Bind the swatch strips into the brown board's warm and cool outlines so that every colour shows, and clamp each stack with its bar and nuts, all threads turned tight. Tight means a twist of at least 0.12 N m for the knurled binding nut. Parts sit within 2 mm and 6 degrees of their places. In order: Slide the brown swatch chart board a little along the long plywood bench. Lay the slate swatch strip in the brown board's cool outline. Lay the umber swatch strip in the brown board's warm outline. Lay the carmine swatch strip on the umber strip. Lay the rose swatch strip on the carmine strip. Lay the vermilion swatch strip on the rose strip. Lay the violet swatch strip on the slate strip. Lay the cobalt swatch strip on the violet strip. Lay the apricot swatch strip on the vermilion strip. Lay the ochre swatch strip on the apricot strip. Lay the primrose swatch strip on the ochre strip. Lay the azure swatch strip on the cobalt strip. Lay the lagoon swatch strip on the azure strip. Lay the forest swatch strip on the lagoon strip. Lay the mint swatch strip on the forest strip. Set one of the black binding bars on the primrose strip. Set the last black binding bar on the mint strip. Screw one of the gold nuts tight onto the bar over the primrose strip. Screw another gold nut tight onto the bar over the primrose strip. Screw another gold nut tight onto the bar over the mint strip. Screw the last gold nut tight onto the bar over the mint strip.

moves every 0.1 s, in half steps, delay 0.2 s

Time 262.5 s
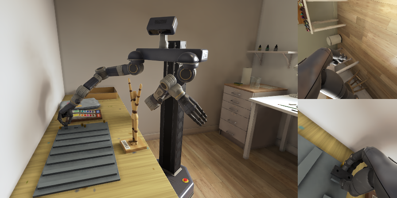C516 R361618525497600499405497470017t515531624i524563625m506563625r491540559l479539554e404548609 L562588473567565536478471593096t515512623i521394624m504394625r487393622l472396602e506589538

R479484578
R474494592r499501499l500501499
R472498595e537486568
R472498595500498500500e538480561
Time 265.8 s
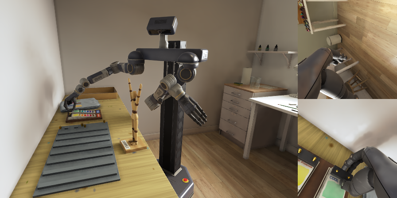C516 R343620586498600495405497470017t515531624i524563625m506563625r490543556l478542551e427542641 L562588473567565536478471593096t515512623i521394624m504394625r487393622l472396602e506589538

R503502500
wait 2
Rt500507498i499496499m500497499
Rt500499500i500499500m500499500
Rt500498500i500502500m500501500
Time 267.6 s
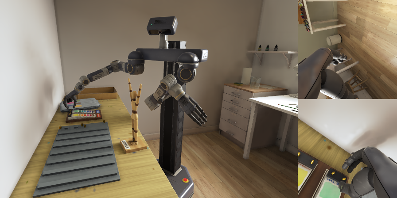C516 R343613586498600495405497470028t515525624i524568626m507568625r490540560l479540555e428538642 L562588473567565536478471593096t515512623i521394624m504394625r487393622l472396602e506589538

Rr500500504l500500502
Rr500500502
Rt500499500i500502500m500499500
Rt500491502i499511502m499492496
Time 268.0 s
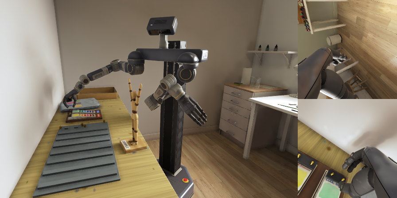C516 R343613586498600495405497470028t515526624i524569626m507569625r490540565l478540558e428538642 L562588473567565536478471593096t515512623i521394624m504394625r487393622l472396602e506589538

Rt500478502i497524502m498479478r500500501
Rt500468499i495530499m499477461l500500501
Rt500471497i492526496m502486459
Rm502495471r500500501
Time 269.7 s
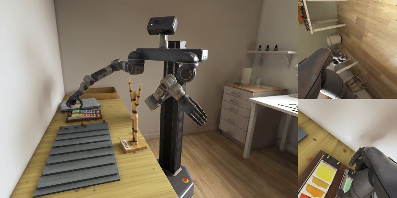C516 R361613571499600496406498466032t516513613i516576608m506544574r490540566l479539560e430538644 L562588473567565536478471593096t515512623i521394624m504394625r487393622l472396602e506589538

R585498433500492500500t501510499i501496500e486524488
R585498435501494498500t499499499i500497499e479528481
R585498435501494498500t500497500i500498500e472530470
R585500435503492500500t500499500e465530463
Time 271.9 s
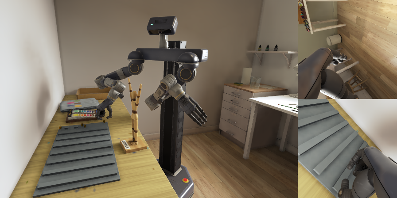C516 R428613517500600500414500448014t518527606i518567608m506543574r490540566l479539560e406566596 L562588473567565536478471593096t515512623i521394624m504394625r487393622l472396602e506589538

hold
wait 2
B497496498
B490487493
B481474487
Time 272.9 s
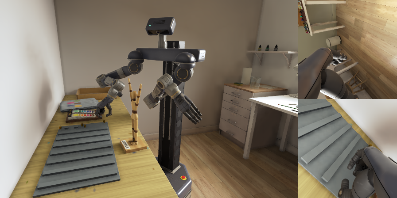C516 R421613539500600500412500453014t518527606i518567608m506543574r490540566l479539560e404566619 L553588489568565533482471594096t515512623i521394624m504394625r487393622l472396602e501589557

B491488494
hold
R504500491
hold
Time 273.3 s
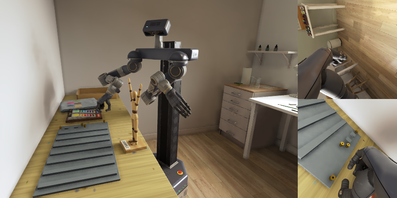C516 R418613551500600499411500455014t518527606i518567608m506543574r490540566l479539560e403566630 L549588498569565531485472595096t515512623i521394624m504394625r487393622l472396602e498589565

hold
hold
hold
hold
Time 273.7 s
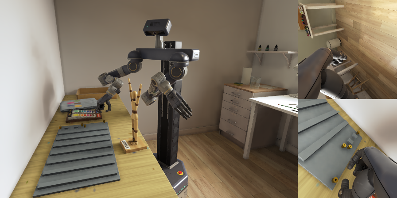C516 R418613550500600500411500455014t518527606i518567608m506543574r490540566l479539560e403566630 L549588496569565531485471594096t515512623i521394624m504394625r487393622l472396602e499589565

hold
hold
R502512501t500501500i500499500
R502530501
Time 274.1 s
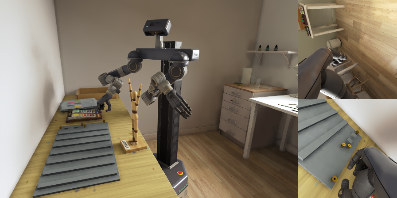C516 R418613550500600500411500455014t518527606i518567608m506543574r490540566l479539560e403566630 L549588496569565531485471594096t515512623i521394624m504394625r487393622l472396602e498589565

R503548500
R503558500
R503550500e507512505
R502536501e503506502
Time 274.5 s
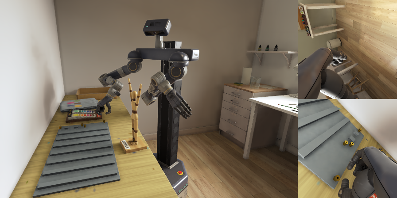C516 R418621550500600500411500455012t518527607i518566608m506543574r490540566l479539560e405570632 L549588497569565531485471594096t515512623i521394624m504394625r487393622l472396602e498589566

R502526501e503506500
R503518500t500501500
R503514500t500502499i500497499m500500499r500500499l500500499
R502512501t500502500i500499500m500501500r500501500l501500500
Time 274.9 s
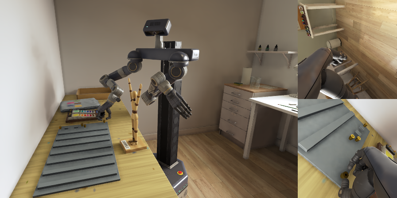C516 R418629550500600500411500455012t518527607i518566608m506543574r490540566l479539560e406571632 L549588496569565531485471594096t515512623i521394624m504394625r487393622l472396602e498589565

R502508501t500502499i500497499m500500499r500500499l500500499
Rt500502500i500497500m500500501r500500501l500500501
R503500500t500504500i501495500
Ri501495500
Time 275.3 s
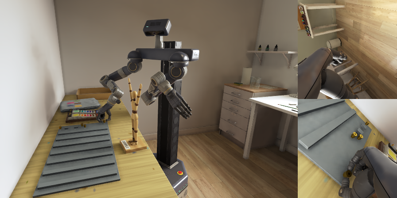C516 R418632550500600500411500455009t518530606i518564608m506544574r490540566l479539559e406572632 L549588496569565531485471594096t515512623i521394624m504394625r487393622l472396602e498589565

Rt500503500
Rt500501500i499500500
Rt500500499i500498499m500500499r500500499l501500499
Rt500502498i500497498m500500497r500500497l501500497
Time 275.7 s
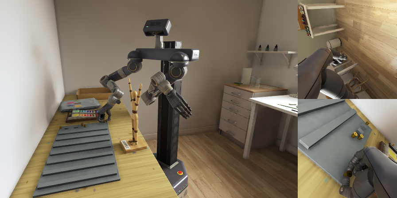C516 R418632550500600500411500455004t518532606i519560608m506543574r490540567l478539560e406572632 L549588496569565531485471594096t515512623i521394624m504394625r487393622l472396602e498589565

Ri501496498
R502496501t500503499i501496499m500500497r500500497
R502482501m500500497r500500497l500500497
R502466501m500500497r500500497
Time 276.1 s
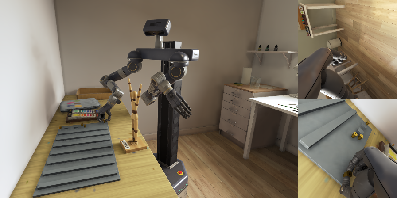C516 R418632550500600500411500455003t518533605i518559608m506543571r490540564l479539557e406572632 L549588496569565531485471594096t515512623i521394624m504394625r487393622l472396602e498589565

R500452500t500503499i500495498m500500497r500500497
R494442501500498500500m500500497r500500497l500501498e487474501
R483440503500496500500
R468446504500492500500m500500497r500501498l500501498
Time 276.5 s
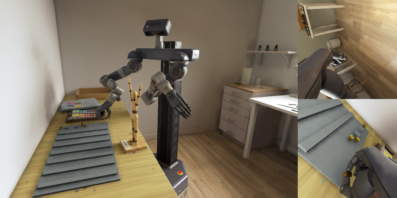C516 R417622550500600500411500454003t518533606i518559608m506544568r490540560l479540555e405569632 L549588496569565531485471594096t515512623i521394624m504394625r487393622l472396602e498589565

R438462508500478500500
R410478512500462500500
R394490515500454500500m500501499r499501499l500501499e512418580
R389498515500452500500e508416557
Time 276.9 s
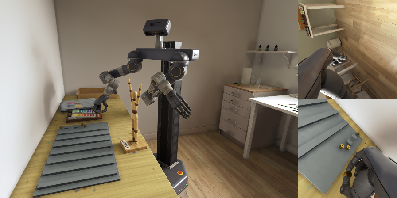C516 R407614551501600500417501444003t518533606i518559608m507544565r490541558l479541553e404557644 L549588496569565531485471594096t515512623i521394624m504394625r487393622l472396602e498589565

R395500514500456500500e503422534
R401498511497460500500
R407498510497462500500
R413498512499464502500
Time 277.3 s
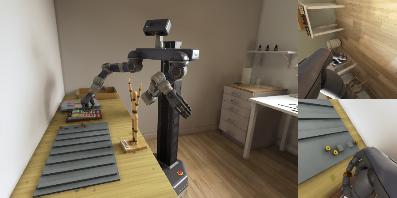C516 R381614555501600501444501417004t518533606i518559608m507544564r490541558l478542552e405540651 L549588496569565531485471594096t515512623i521394624m504394625r487393622l472396602e498589565

R419496511499466502500
R421502510499468502500
R420510509499470502500
R437518506499478502500
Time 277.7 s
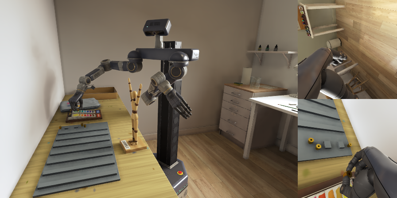C516 R362614557500600500467500406004t518533606i518559608m507544564r490541558l478542552e404543649 L549588497569565531485471594096t515512623i521394624m504394625r487393622l472396602e498589565

R465526505
R488520504
R499506502
hold
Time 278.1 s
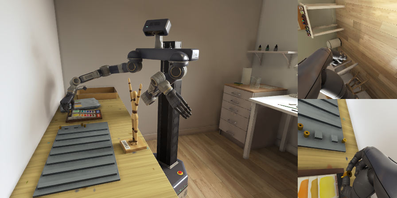C516 R352618559501600500476500403004t518533606i518559608m507544564r490541558l478542552e403551644 L549588496569565531485471594096t515512623i521394624m504394625r487393622l472396602e498589565

hold
R501500498
R502502497t500504498i501494496r500501499
R502502497m500500499l500500499
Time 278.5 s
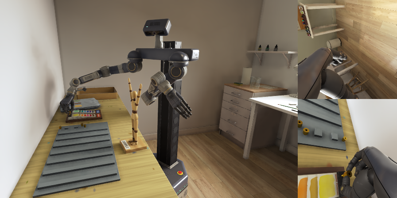C516 R352619559500600500476500403004t518533606i518559608m507544564r490541558l478542552e403551644 L549588497569565531485471594096t515512623i521394624m504394625r487393622l472396602e498589565

R502502497t500505498i501493496
R503504500r500501499
R503506500
R502506501
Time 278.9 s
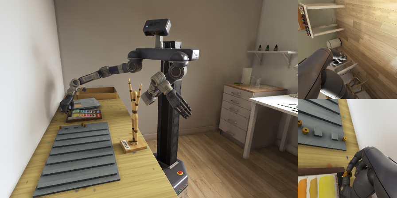C516 R352620558500600500476500403003t518533606i518559608m507544563r490542557l478542551e403552644 L549588497569565531485471594096t515512623i521394624m504394625r487393622l472396602e498589565

R503504500
R503504500
hold
hold
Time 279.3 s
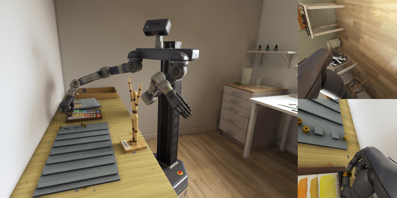C516 R352621558500600499476499403004t518533606i518559608m507544563r490543556l478542551e403553643 L549588497569565531485471594096t515512623i521394624m504394625r487393622l472396602e498589565

R502502501501522498500t500507497i501492496e493468503
R503502502501544498500t501511495i503488494
R502502504503552500500t501515493i503485492
R504504505501552498500t501515492
